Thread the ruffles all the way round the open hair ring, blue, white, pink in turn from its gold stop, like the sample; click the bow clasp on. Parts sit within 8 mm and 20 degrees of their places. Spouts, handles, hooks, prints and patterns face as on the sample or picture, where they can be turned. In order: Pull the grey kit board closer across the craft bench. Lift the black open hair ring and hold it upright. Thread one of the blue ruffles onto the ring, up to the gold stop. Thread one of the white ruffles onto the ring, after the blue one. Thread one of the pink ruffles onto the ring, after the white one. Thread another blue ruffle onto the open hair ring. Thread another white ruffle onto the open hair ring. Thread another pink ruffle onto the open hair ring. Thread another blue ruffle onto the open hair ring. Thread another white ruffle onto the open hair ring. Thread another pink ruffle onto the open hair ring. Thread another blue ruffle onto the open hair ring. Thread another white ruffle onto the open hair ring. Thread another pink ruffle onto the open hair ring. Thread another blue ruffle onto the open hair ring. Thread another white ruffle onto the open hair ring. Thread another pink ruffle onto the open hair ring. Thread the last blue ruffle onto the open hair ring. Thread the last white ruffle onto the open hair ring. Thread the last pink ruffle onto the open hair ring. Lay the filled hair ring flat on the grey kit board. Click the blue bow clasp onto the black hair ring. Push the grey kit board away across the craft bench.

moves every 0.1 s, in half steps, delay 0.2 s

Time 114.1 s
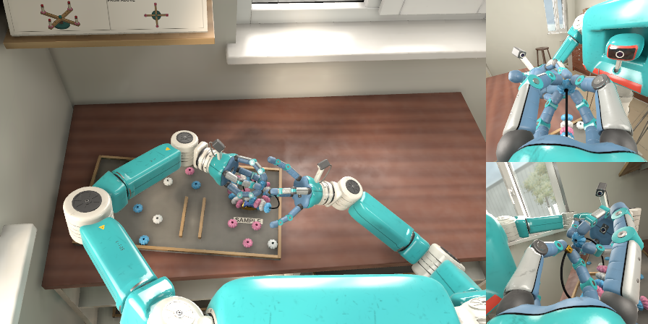C555 R526720384409465478459583537006t500491623i575500622m500510623r425500622e631755354 L517719388587494451460434437020t500516623i518500623m500483623r484500622e429706357

L489504506486502478500
L491502505490500480500
L495502502493500486500
L496500498
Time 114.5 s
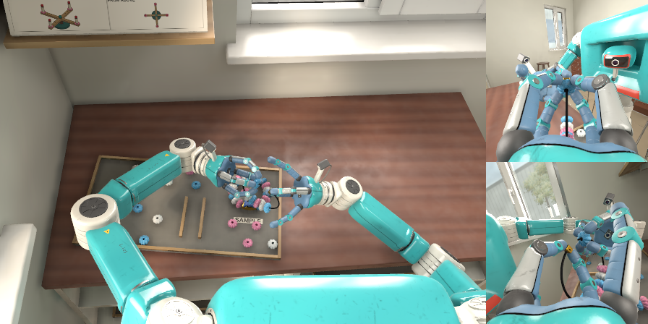C555 R526720384409465478459583537006t500491623i575500622m500510623r425500622e631755354 L515719389584476451448435444020t500516623i518500623m500483622r484500622e431714357

L499498497499500497500i494501498m500506498r505501498e501498503
Li494501498r505501498
Li494501498r505501498
Lt500497499i495501498m500505498r504501499
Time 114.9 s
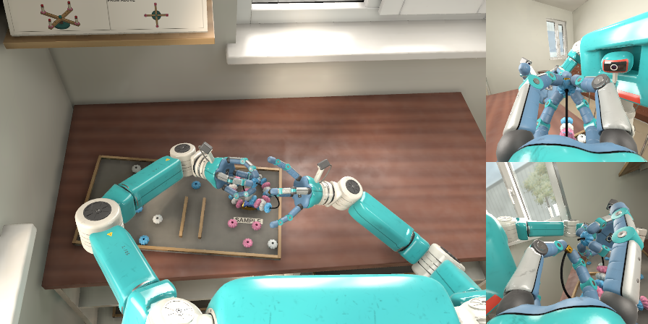C555 R526720384409465478459583537006t500491623i575500622m500510623r425500622e631755354 L514720390582468452444437446020t500517623i517500623m500483622r483500622e432716357

Lt500499499i498500499m500502499r501500499
L498498499t500501500i501500500m500499500r499500500
Lt500502500i502500500m500498500r498500500
L498498499t500503500i503500500m500497500r497500500
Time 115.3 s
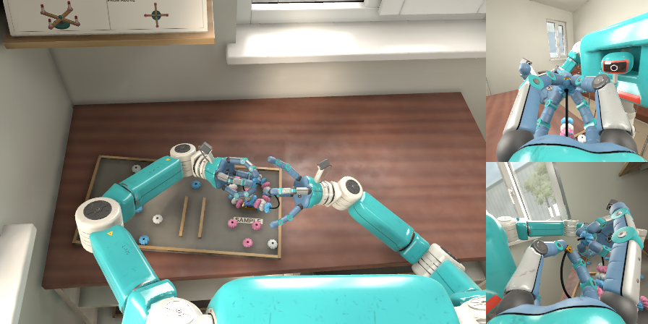C555 R526720384409465478459583537006t500491623i575500622m500510623r425500622e631755354 L514720390582468452444437446021t500517623i518500623m500482622r483500622e432716357

L489502506t500503500i503500500m500497500r496500500
L472504513501500503500t500503500i504500500r497500500
L451504526505500509500t500503500m500498500r498500501
L432502537509498518500r499500501
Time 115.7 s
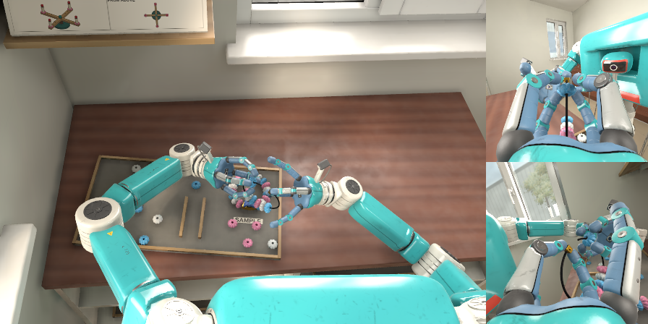C555 R526720384409465478459583537006t500491623i575500622m500510623r425500622e631755354 L513720391582468452444437446027t500520623i520500623m500480622r480500622e432716357

L414508544514496533500
L402514545516492547500m500499500r499500500e488444503
L401522542518488557500m500499501e485436500
L403530539517486563500e486440496
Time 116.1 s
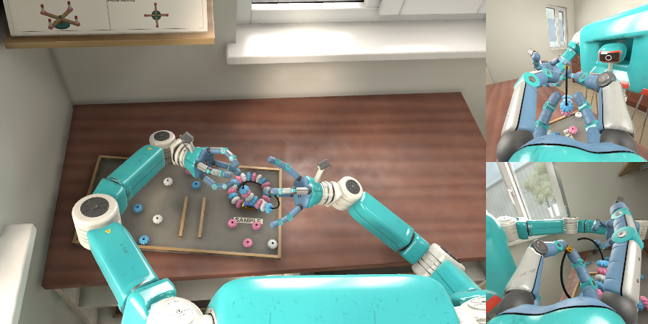C555 R526720384409465478459583537006t500491623i575500622m500510623r425500622e631755354 L499723398586483452454434441031t500523623i523500623m500478622r478500623e431712358

L405534538518486566500e491446496
L405532540518486566500
L405534538518484566500
L408534537518484566500
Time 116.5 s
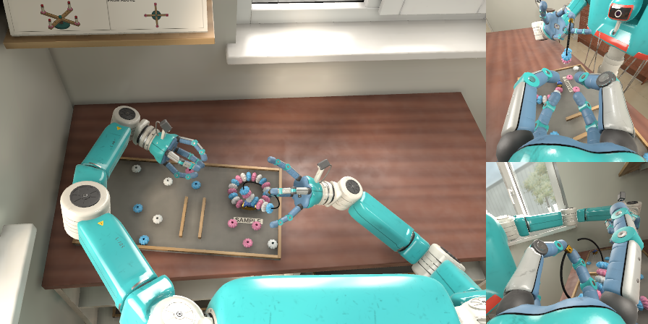C555 R526720384409465478459583537006t500491623i575500622m500510623r425500622e631755354 L475732409586535463497430428033t500523623i523500623m500477623r477500623e428696358

L411534536518484566500
L415536536518484566500
L423538533518484566500
L431540530515486567500e503466497
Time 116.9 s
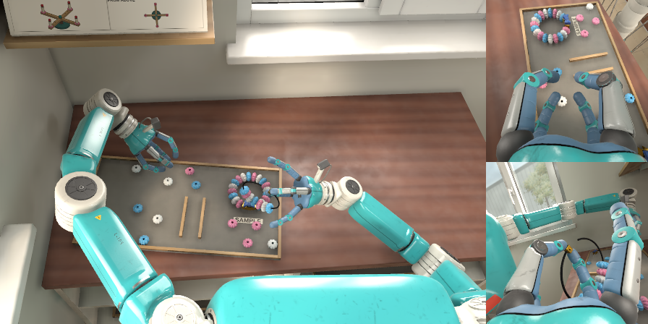C555 R526720384409465478459583537006t500491623i575500622m500510623r425500622e631755354 L457740416566572477532445423033t500523623i523500623m500477623r477500623e428690357

L436542528516486565500e504470500
L444540525518486561500e504476502
L457530517513488548500
L473520512509492533500
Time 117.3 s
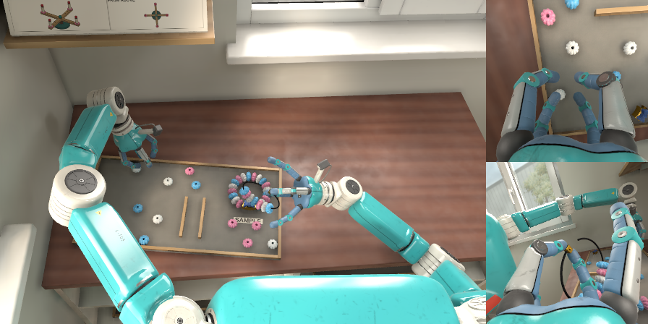C555 R526720384409465478459583537006t500491623i575500622m500510623r425500622e631755354 L438751425520598494562483424033t500523623i523500623m500477623r477500623e428682357

L489508506
L496500498502500505500
L499496497
hold
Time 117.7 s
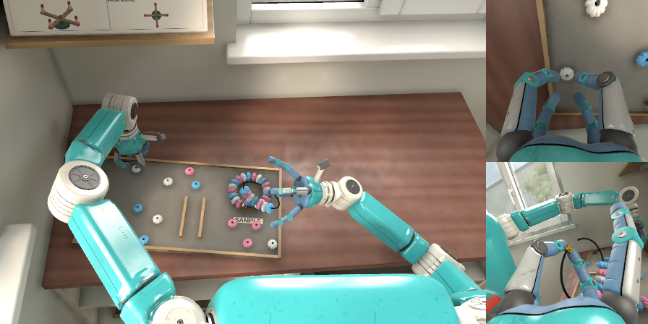C555 R526720384409465478459583537006t500491623i575500622m500510623r425500622e631755354 L433755427500600500567500426033t500523623i523500623m500477623r477500623e429681357

L501500498
L501510498
L501522498
L500532500
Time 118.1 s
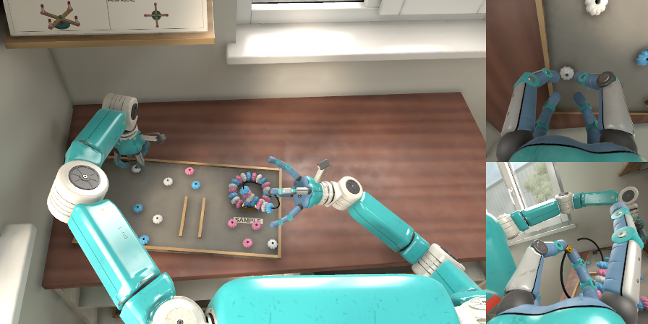C555 R526720384409465478459583537006t500491623i575500622m500510623r425500622e631755354 L433756427499600500567501426033t500523623i523500623m500477623r477500623e429681357

L500534500
L501530498
L501524498t500497500i496500500m500505500r504500500
L501512498t500496500i495500500m500506500
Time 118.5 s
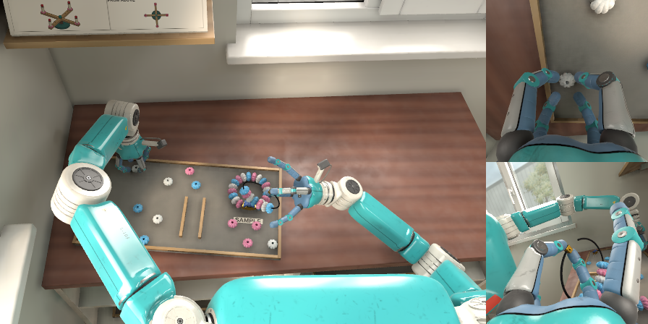C555 R526720384409465478459583537006t500491623i575500622m500510623r425500622e631755354 L433763427499600500567501426033t500523623i523500623m500477623r477500623e430686358

L501504498t500496500i495500500m500506500r504500500
Lt500496500i495500500r505500500
Lt500499500i497500499m500503499r502500500
Lt500496498i493500497m500508496r506500497
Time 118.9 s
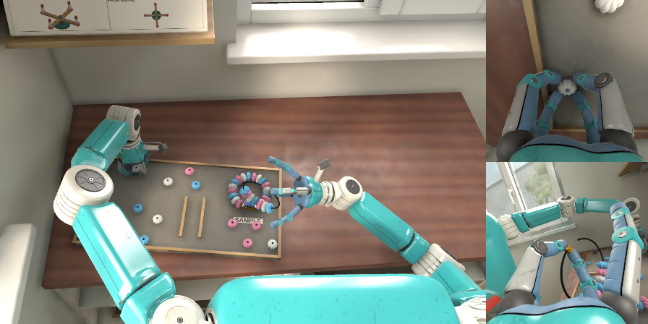C555 R526720384409465478459583537006t500491623i575500622m500510623r425500622e631755354 L433766427499600500567501426025t500519623i520500623m500481624r480500623e430687359

L501496498m500509496r507500497
L501476498
L507450494500500496500m500507497
L535428481494504480500
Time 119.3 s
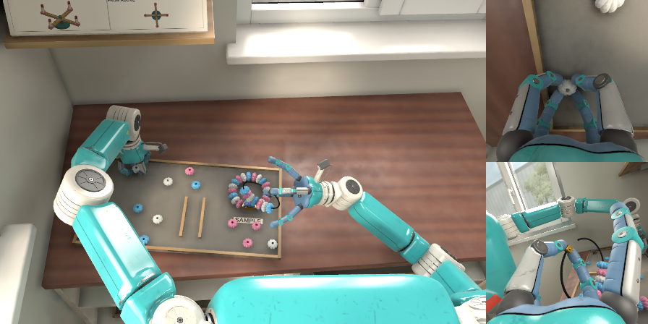C555 R526720384409465478459583537006t500491623i575500622m500510623r425500622e631755354 L433766427499600500567501426021t500518622i517500623m500483623r483500623e430686358

L566416467490510460500
L588418457487514448500
L596424454486514445500
L599428453484516444500e490496489
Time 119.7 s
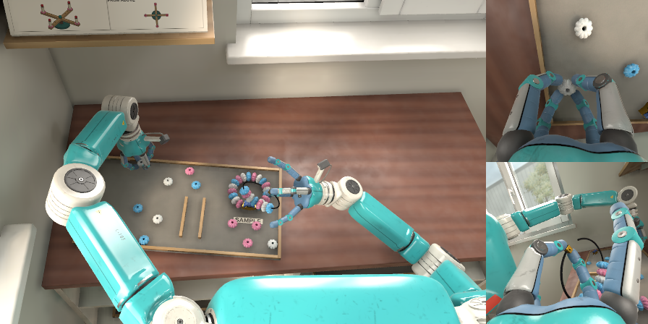C555 R526720384409465478459583537006t500491623i575500622m500510623r425500622e631755354 L441753424514599496564488424021t500518622i517500623m500483623r483500623e427682355

L601428454485516442500e493498492
L601428454485514442500
L599430453485514442500
L599432453485514442500
